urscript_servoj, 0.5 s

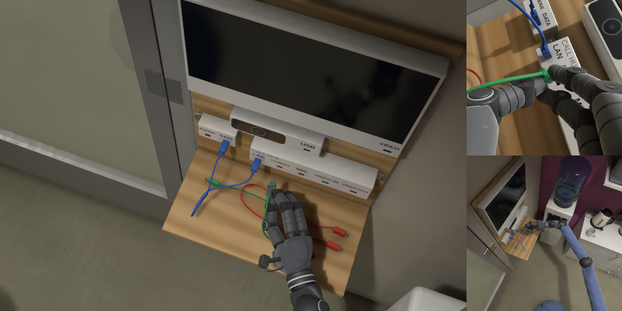R joints 77 7 -50 58 -56 40 74, 943 283 151, -18 98 2, 42 6 90, 0, tips 0 -9 174, 15 13 178, -15 0 176. Torso joints 383. Base. Camera 804 -200 1398, 4 43 -90, 100 -8 1
servoj([1.3386, 0.1286, -0.8656, 1.0075, -0.9697, 0.6897, 1.2887])
rq_move(255)
set_thumb([0.000, -0.009, 0.174])
set_index([0.015, 0.013, 0.178])
set_middle([-0.015, 0.000, 0.176])
set_torso([0.383])
set_base([0.000, 0.000, 0.0000])

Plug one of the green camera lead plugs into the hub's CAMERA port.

servoj([1.2599, 0.1097, -0.7422, 1.0755, -0.9596, 0.5636, 1.5060])
set_thumb([0.000, 0.003, 0.169])
set_index([0.015, -0.001, 0.172])
set_middle([-0.015, -0.007, 0.172])
set_base([0.000, 0.000, -0.0004])
